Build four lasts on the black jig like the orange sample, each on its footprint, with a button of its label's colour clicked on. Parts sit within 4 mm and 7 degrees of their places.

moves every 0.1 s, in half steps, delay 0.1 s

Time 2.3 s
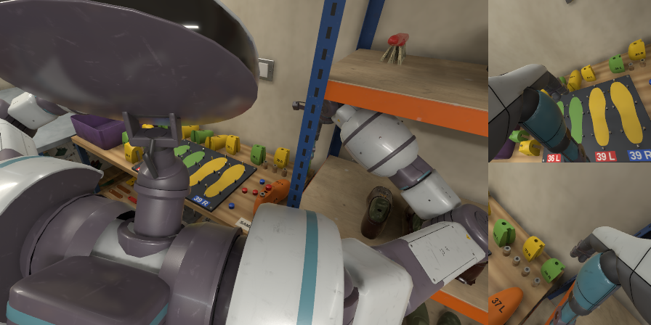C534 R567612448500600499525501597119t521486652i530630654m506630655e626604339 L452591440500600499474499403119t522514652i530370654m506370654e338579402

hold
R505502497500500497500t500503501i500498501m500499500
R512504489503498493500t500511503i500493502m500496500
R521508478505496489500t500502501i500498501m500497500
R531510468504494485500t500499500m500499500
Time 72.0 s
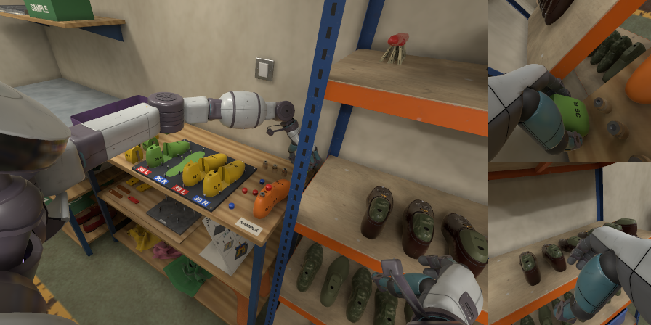C534 R582606317501572570597481518080t521508653i530608655m506608654e528593163 L569649472511598518417499555055t521480653i531405654m507403654e438582446

L449390494500484500500e426432527
L417408492500474500500e389436536
L387444491500464500500t507445480e358442538
Re501498502 L370478488497458500500e349460532
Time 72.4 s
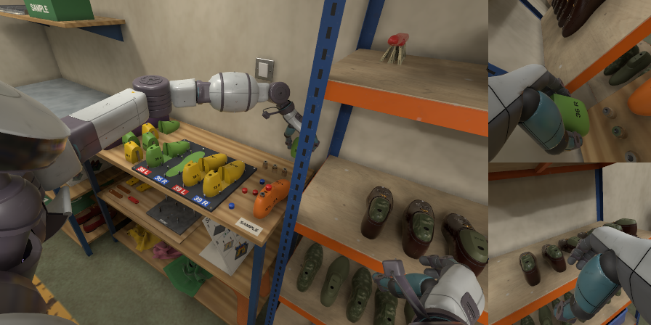C534 R583605317501572570597481518080t521508653i530608655m506608654e528592163 L560628471509598520411499546055t521480653i531405654m507403654e424569451

L369486487497456500500e351468521
L366502486498456501500e360484513
L370498486498456501500e369488504
L369498487497456500500e371496497
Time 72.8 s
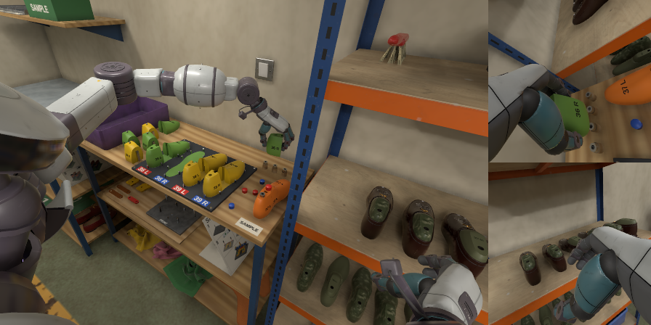C534 R582605317501572570597481518080t521508653i530608655m506608654e528592163 L533626469503598522401499517055t521480653i531405654m507403654e393563456

L367500488497456500500e377504491
L367498491498456501500
L365500489500456503500
L368498490500456503500
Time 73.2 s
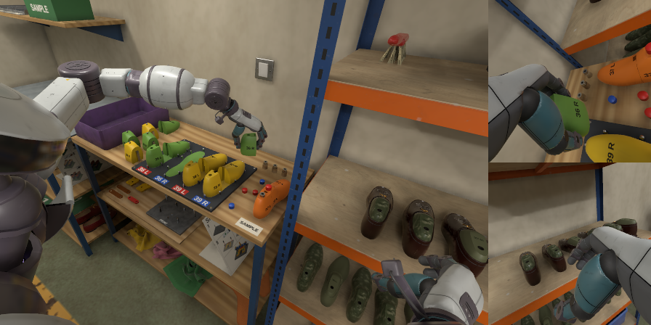C534 R582605317501572570597481518080t521508653i530608655m506608654e528592163 L506626467498598521401501486055t521480653i531405654m507403654e367564455

L368500490498456501500
L367498491498456501500
L367500491500454503500
L367500491498454504500
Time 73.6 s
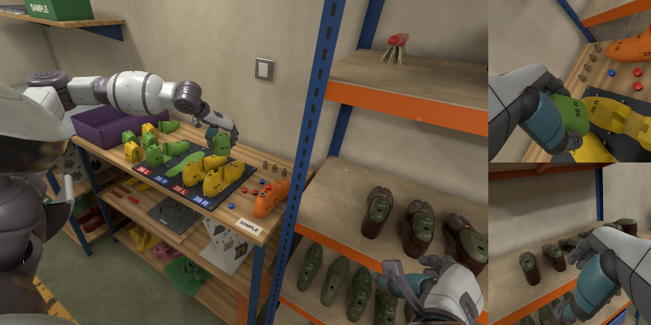C534 R582605317501572570597481518080t521508653i530608655m506608654e528592163 L479626464492598519410501456055t521480653i531405654m507403654e343571449

L367500491498456504500
L367502491500456503500
L369512491500456503500e415542442
L378530493500460503500e425546442
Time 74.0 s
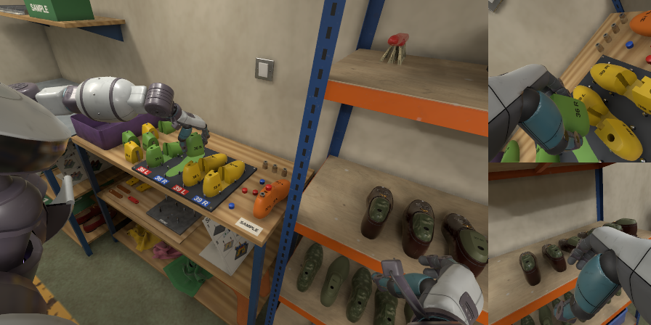C534 R582605317501572570597481518080t521508653i530608655m506608654e528592163 L451626462487598515428501431055t521480653i531405654m507403654e323579439

L409556495498470504500t508445479
L438578499498480504500
L471574501500490503500
L488554501500496503500
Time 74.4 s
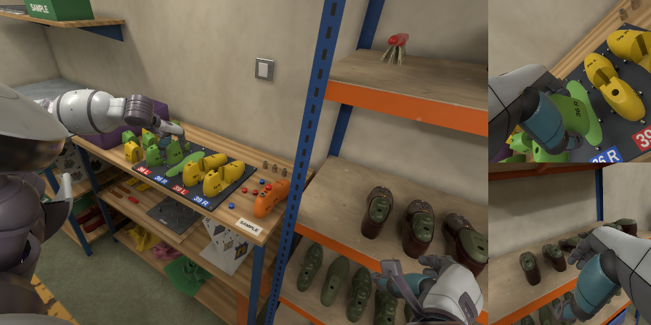C534 R582605317501572570597481518080t521508653i530608655m506608654e528592163 L432636460484598511445500416055t522479653i531404654m507403654e310586428

L500526500
L500508500
hold
hold
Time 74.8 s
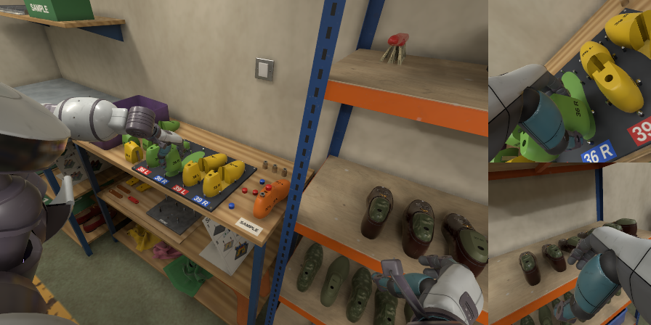C534 R582605317501572570597481518080t521508653i530608655m506608654e528592163 L430643460482598511447500415055t523479653i531404655m507403655e309586428

hold
hold
L500510500501500502500
L497520500
L497526500501498502500
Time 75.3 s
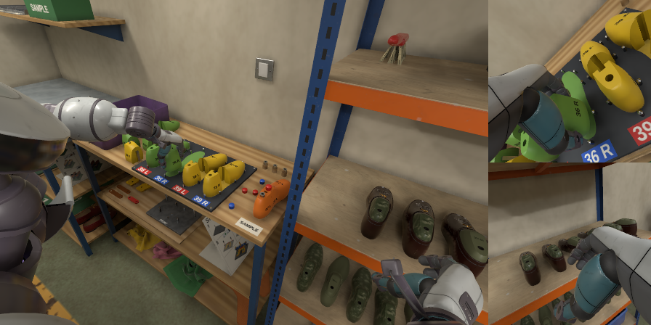C534 R582605317501572570597481518080t521508653i530608655m506608654e528592163 L430644461482598511447500415055t523479653i531404655m507403655e309586428

L500522500
L502518499
L500514500e499508498
hold
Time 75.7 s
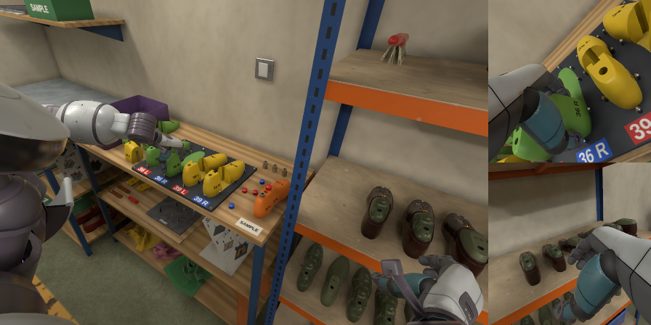C534 R582605317501572570597481518080t521508653i530608655m506608654e528592163 L430649460481598511447500415055t523479653i531404655m507403655e310585428

hold
hold
hold
L500502500t504458488i499528493m500516496
Lt501485498i499510499m500506499
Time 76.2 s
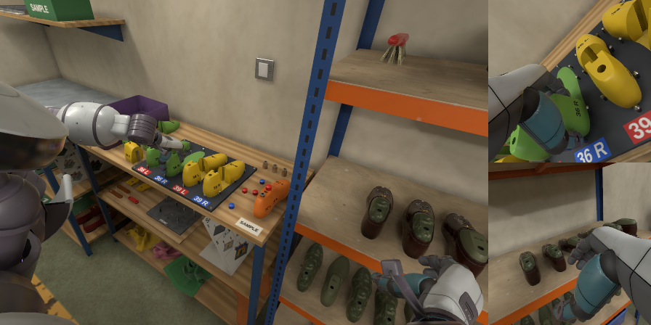C534 R582605317501572570597481518080t521508653i530608655m506608654e528592163 L430650461481598511447500415055t523479653i531404655m507403655e310586428

L500502500t500501500i500499500m500500501
Lm500499500
Li500499500
L500496500t500499500m500499500
L500476500t501502500i500498500m500497500
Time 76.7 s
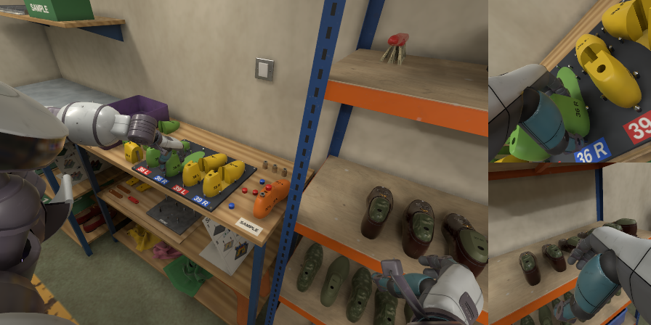C534 R582605317501572570597481518080t521508653i530608655m506608654e528592163 L430650461481598511447500415060t522482653i531402655m506401655e310586428

L498452504t500505500i500494500m500493500
L489424520499500498500t499507500i500492500
L474410540499502498500t499503500i499496500m500497500
L456426573497502495500t499500500e467524467
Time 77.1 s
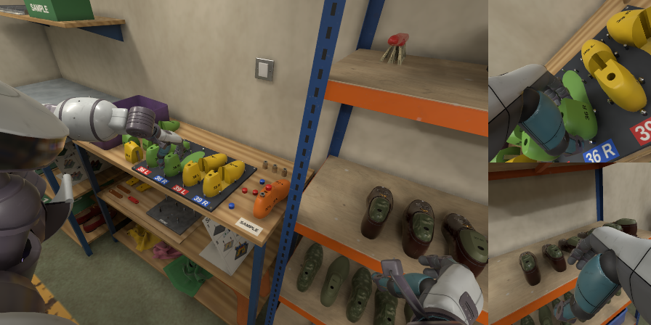C534 R582605317501572570597481518080t521508653i530608655m506608654e528592163 L429641462482598511447500415071t522487653i531396655m506395655e309586427

L438456597495502493500i499502500m499502500e465530461
L429482615494500492500t500496500m499501500e465530461
L427494619495500493500t500488499i500507500m500504499e470520467
L426500618497502492500t499500500i501500500m500501500e480514475
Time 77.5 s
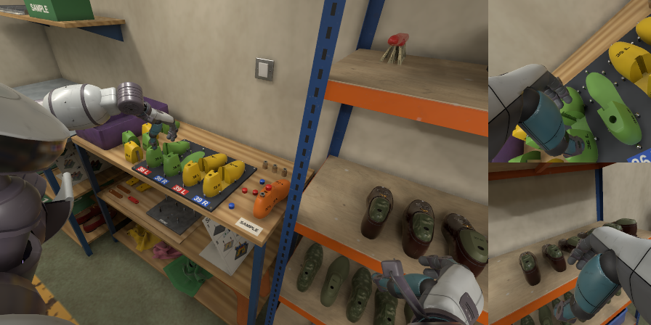C534 R582605317501572570597481518080t521508653i530608655m506608654e528592163 L419630480486599508446499416070t522486653i530396655m506396655e302591420

L428500616497502492500t500504500i500499500e485514481
L428500616496502491500i500498500e494510492
L429502618496500491500t500503500e501500502
L429502618497500492500e511498512
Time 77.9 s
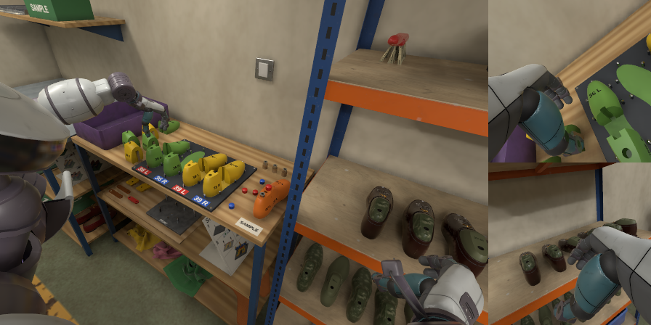C534 R582605317501572570597481518080t521508653i530608655m506608654e528592163 L404630504491600504445499417068t521486653i530397655m506397655e299594417

L429500615497502492500e514492517
L435500609498502494500e520494522
L443504596498500494500e524488527
L461514566e519496521
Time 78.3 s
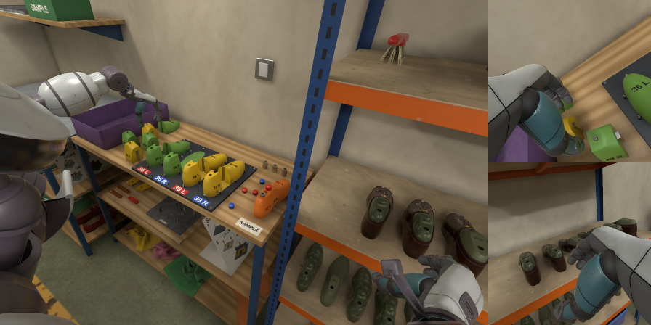C534 R582605317501572570597481518080t521508653i530608655m506608654e528592163 L390630527497600501444499417069t521487653i530397655m506397655e302592420

L478520538500500500500e510494510
L492516513e502496503
hold
L502500499502500499500
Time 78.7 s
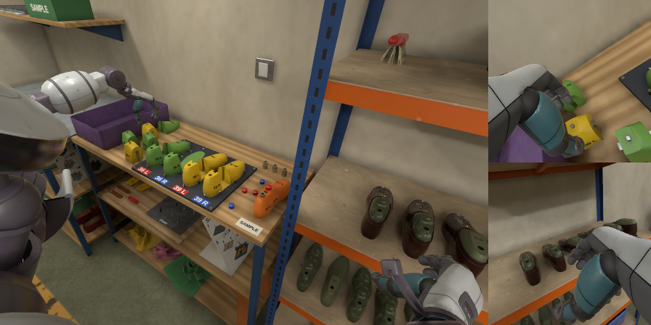C534 R582605317501572569597481518080t521508653i530608655m506608654e528592163 L384633537499600499444498417069t521487653i530397655m506397655e305591423

hold
hold
L500518500
L500536500
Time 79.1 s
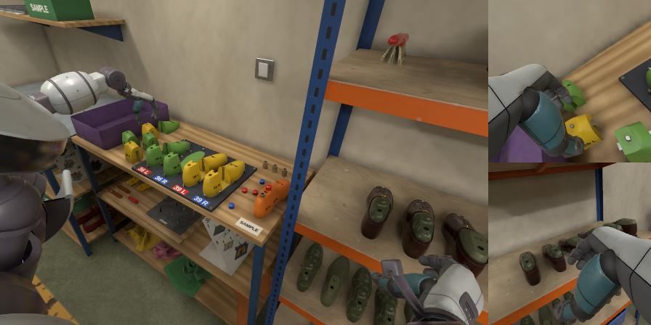C534 R582605317501572570597481518080t521508653i530608655m506608654e528592163 L384633537499600500444499417069t521487653i530397655m506397655e304591423

L497560500e498508497
L498574501m500501500e498506497
L498572501e498506497
L500558500t500499500i500501500e499504498
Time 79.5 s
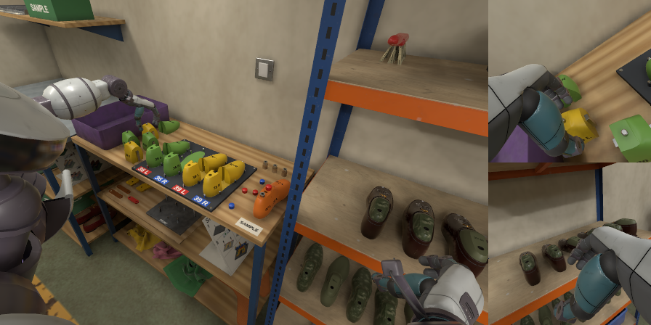C534 R582605317501572570597481518080t521508653i530608655m506608654e528592163 L384644537499600500444499417069t521487653i530397655m506397655e304592422

L502538499
L500522497
L500508500
hold
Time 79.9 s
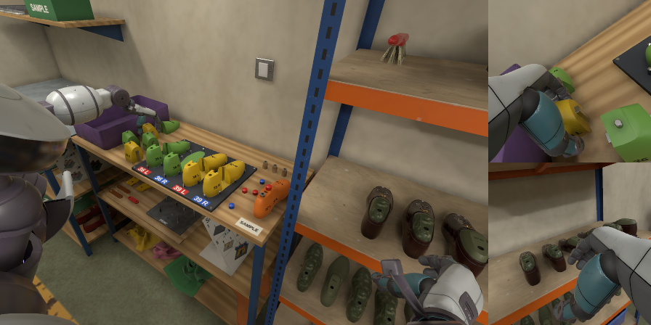C534 R582605317501572570597481518080t521508653i530608655m506608654e528592163 L384653537499600500444499417068t521486653i530398655m506398655e304592422

hold
Lt500498500i500502500m500502500
Lt500495500i500505500m500506500
Li500505500
Lt500496500i500505500m500506500
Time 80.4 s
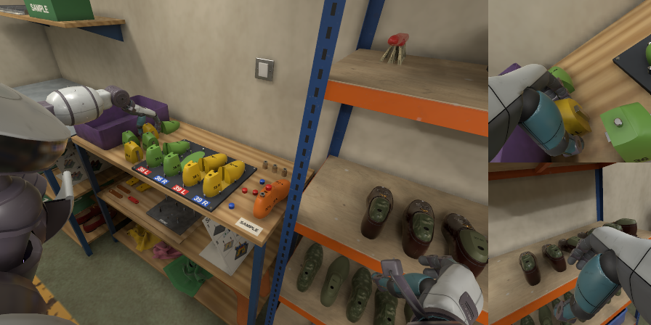C534 R582605317501572570597481518080t521508653i530608655m506608654e528592163 L384653537499600500444499417063t521484653i530400655m506400655e304592422

Lt500501500i500501500m500506500
Lm500506500
Lt501490499i500507499m500503499
Lt502467494i500520496m500508497
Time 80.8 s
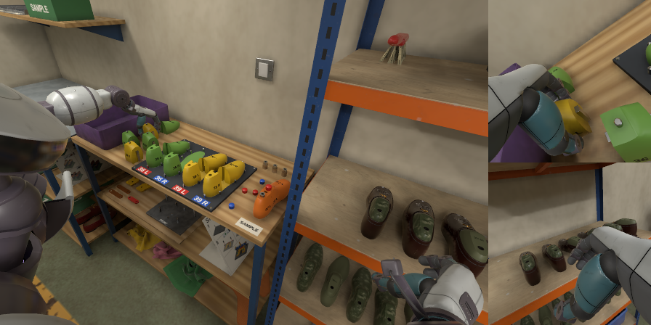C534 R582605317501572570597481518080t521508653i530608655m506608654e528592163 L384653537499600500444499417059t521484653i530403655m506407655e304592422

Lt504449485i500531492m501515495
Lt505445481i499535490m501518494
Lt506444480i499537489m501521493
hold
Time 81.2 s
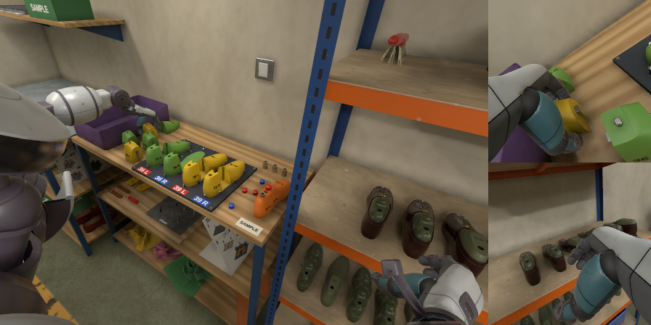C534 R582605317501572570597481518080t521508653i530608655m506608654e528592163 L384653537499600500444499417054t521480653i530405654m506407655e304592422

hold
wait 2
L500478500
L500450497
L504414495500498500500e500500500
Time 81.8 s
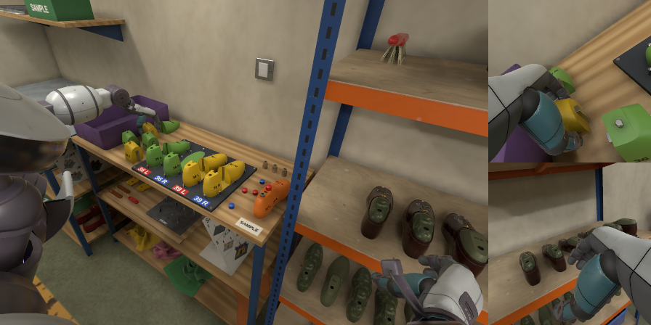C534 R582605317501572570597481518080t521508653i530608655m506608654e528592163 L384651537499600500444499417054t521480653i530405654m506407655e304592422

L509390489500492500500e501498502
L530384469500482500500e502496503
L554400445500468500500e502494503
L577432425500456500500e503490505
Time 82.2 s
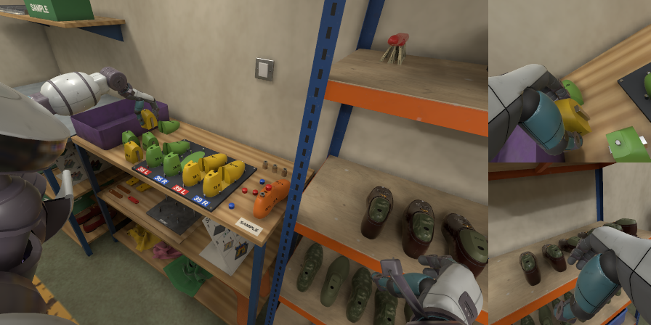C534 R582605317501572570597481518080t521508653i530608655m506608654e528592163 L388630532499600500451499413054t521480653i530405654m506407655e304592422

L591462410500448500500e512486514
L598488402498444501500e522480524
L599496401498442501500e540472540
L599500401498440501500e553466551
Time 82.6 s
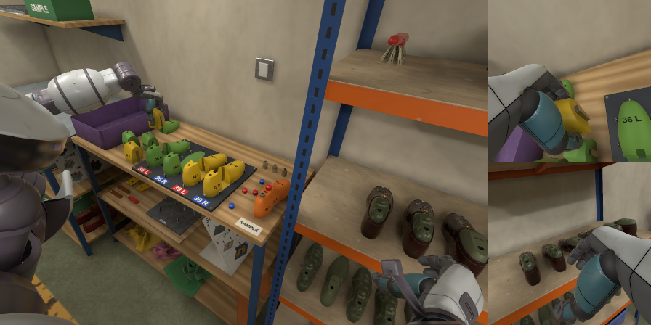C534 R582605317501572570597481518080t521508653i530608655m506608654e528592163 L405623514500600500486500401054t521480653i530405654m506407655e305590424

L601500400500440500500e574458563
L601498400500442500500e588450570
L601500400498442501500
L600500398497442502500
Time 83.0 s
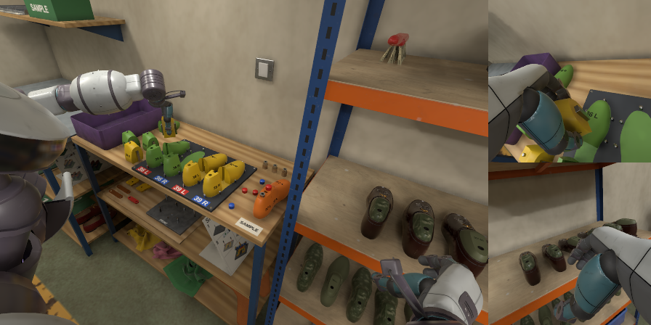C534 R582605317501572569597481518080t521508653i530608655m506608654e528592163 L425623494501600501527501404054t521480653i530405654m506407655e318582435

L596500404497444502500
L575500423500456503500e612456549
L553500446500470503500e583462532
L540498460498476501500e564458521
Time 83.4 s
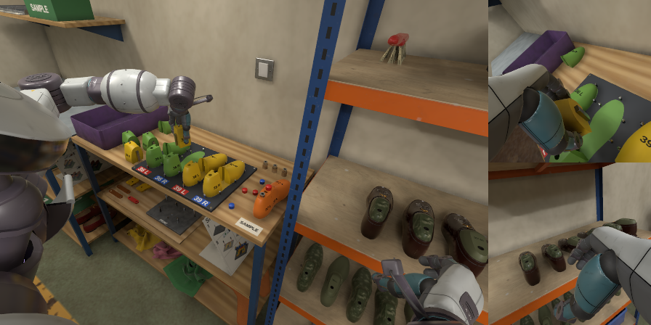C534 R583606317501572569597481518080t521508653i530608655m506608654e528592163 L442624477500600501558501419054t521480653i530405654m506407655e341572448

L537498462497478500500e560450516
L539498461497478500500e558444513
L550498450498472501500e582432513
L565498435498462501500e607428513
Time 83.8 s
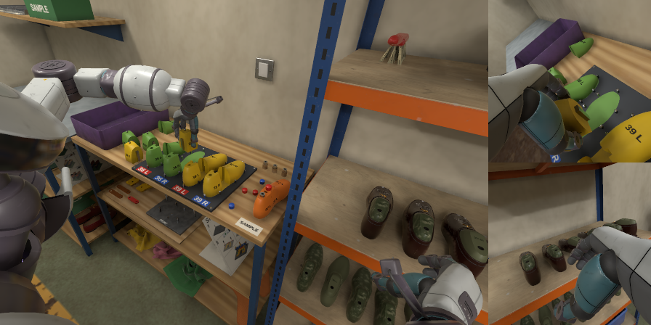C534 R582605317501572569597481518080t521508653i530608655m506608654e528592163 L449623469500600501571500429054t521480653i530405654m506407655e353563451

L559506442498466501500e600450511
L540518460498478501500
L516520481498490501500
hold
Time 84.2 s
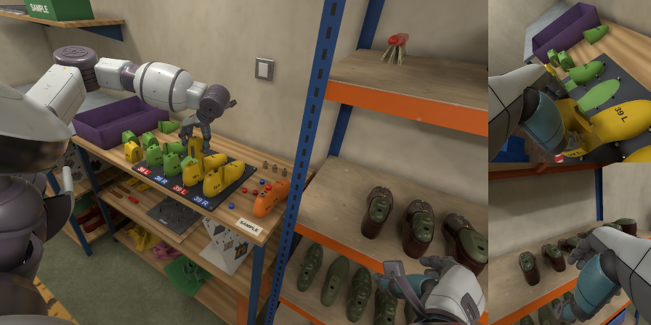C534 R583606317501572570597481518080t521508653i530608655m506608654e528592163 L460626459499600501584501445054t521480653i530405654m506407655e371553454

hold
hold
hold
hold
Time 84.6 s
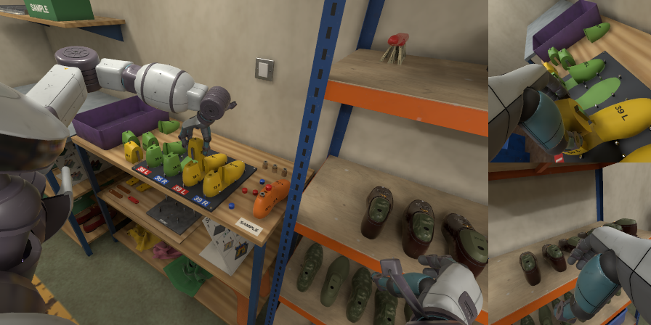C534 R582605317501572570597481518080t521508653i530608655m506608654e528592163 L459626459499600500584501445054t521480653i530405654m506407655e372553454

hold
L500504503499498498500
L501508502
L501510502
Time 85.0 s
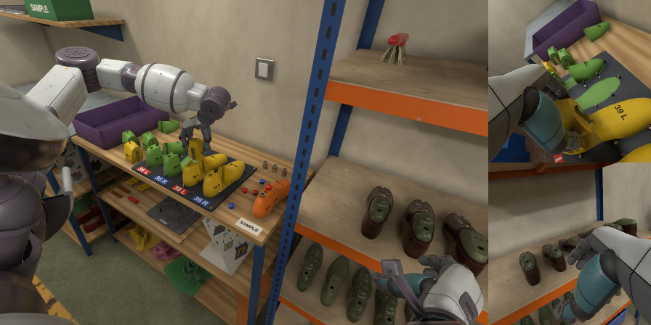C534 R582605317501572570597481518080t521508653i530608655m506608654e528592163 L459627459500600500584500446054t521480653i530405654m506407655e372553454

L501508502t507445480m500521494
L500508500
L500510500
L499510498
